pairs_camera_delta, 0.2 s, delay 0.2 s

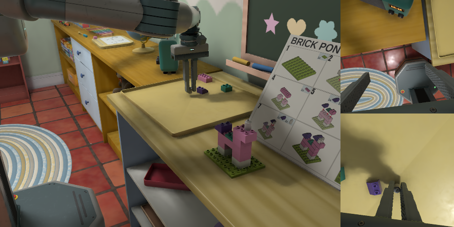R 76 -95 1204, 5 91 41, -95 16 -25, 14. L -247 -458 1360, 4 91 41, 41 35 -84, 128. Base. Camera 442, -5 -91 -41

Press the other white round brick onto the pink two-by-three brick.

R: position x=+10 y=-18 z=-94 rotation rx=+0.6 ry=+12.0 rz=+5.3 grip=-14 | L: position x=-1 y=+0 z=+0 | base forward=+0 left=+0 turn_left=+0.0
